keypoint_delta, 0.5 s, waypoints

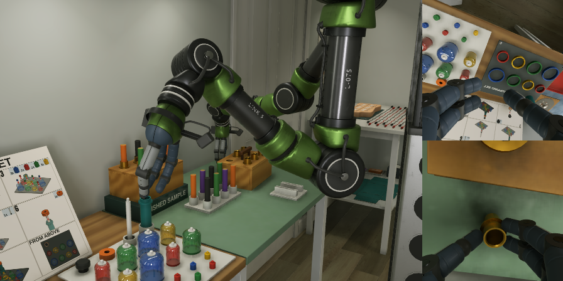R 44 504 1671, -2 100 -10, -24 -10 -97, 20, tips 0 -19 146, 12 19 147, -12 18 147. L -108 269 726, -28 96 3, -29 -5 -95, 25, tips 0 21 145, 12 -21 146, -12 -20 146. Base. Camera 554, 0 25 97, 100 0 0

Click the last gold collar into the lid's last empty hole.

R500503499495498481505502520t500536478i500470486m500469485 L500500500502500504499500495t500500500i500500500m500500500 B500500500
